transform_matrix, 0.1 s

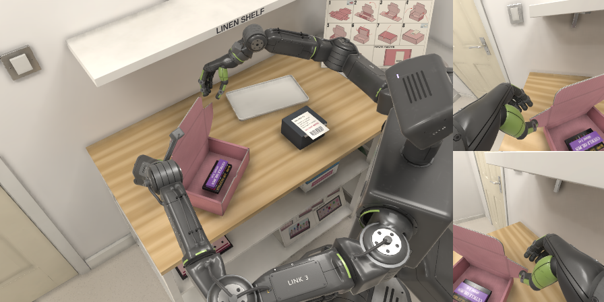R 625 -166 1017, -1 50 -87, 100 5 2, 28, tips 15 25 124, 21 68 126, 4 68 125, -12 69 121, -27 71 109. L 614 164 1017, 2 -50 -86, -100 -3 -1, 28, tips 15 -26 124, 21 -69 125, 4 -69 125, -13 -69 121, -27 -70 109. Base. Camera 139 643 1846, 31 -56 -77, -90 -43 -6
right matrix: -0.049 0.999 -0.008 0.625 0.866 0.046 0.498 -0.166 0.497 0.017 -0.867 1.017; gripper: 0.028; thumb: 0.015 0.025 0.124; index: 0.021 0.068 0.126; middle: 0.004 0.068 0.125; ring: -0.012 0.069 0.121; little: -0.027 0.071 0.109
left matrix: 0.026 -0.999 0.023 0.614 -0.864 -0.034 -0.502 0.164 0.502 -0.007 -0.865 1.017; gripper: 0.028; thumb: 0.015 -0.026 0.124; index: 0.021 -0.069 0.125; middle: 0.004 -0.069 0.125; ring: -0.013 -0.069 0.121; little: -0.027 -0.070 0.109
base: 0.000 0.000 0.000

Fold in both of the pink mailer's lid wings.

right matrix: -0.047 0.999 -0.009 0.627 0.867 0.045 0.496 -0.152 0.496 0.016 -0.868 0.995; little: -0.027 0.070 0.109
left matrix: 0.026 -0.999 0.021 0.614 -0.864 -0.034 -0.502 0.151 0.503 -0.005 -0.864 0.994; middle: 0.004 -0.068 0.125; little: -0.028 -0.071 0.109
